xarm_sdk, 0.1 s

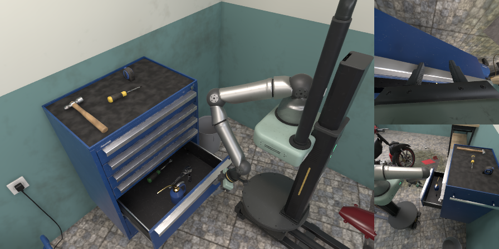R 212 363 180, 45 36 -81, -61 79 0, 56. Base. Camera -278 1022 1374, 53 -52 -67, -73 -68 -5
arm.set_servo_cartesian([211.7, 363.4, 180.2, 179.6, 35.4, -142.3])
arm.set_gripper_position(429)
base.move(0.0, 0.0, 0.0)

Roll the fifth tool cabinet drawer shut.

arm.set_servo_cartesian([251.7, 364.7, 180.1, 179.9, 35.8, -142.0])
arm.set_gripper_position(430)
base.move(-0.1, 0.0, 0.0)
